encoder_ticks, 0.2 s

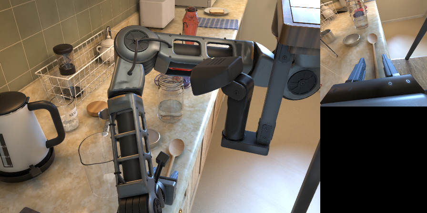R joints -16 102 -126 108 116 -110 22, 585 211 38, 6 -88 -46, -100 -7 1, 49. Torso joints 326. Camera 419 726 621, 27 -79 -55, -95 -32 -1
1863,3212,617,3280,3372,793,2295,49,326

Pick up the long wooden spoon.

1856,3207,615,3280,3367,795,2299,38,326
